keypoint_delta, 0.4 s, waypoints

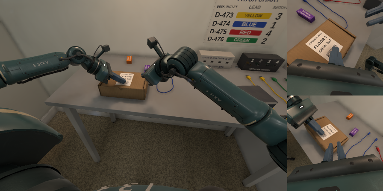R 10 271 452, -43 57 70, 63 -36 69, 13. L -98 335 493, 71 66 22, 31 -1 -95, 0. Base. Camera 413, 0 65 76, 100 0 0

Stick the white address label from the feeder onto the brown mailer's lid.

R503499501500500500501502500 L499504496500502495497502503 B500500500
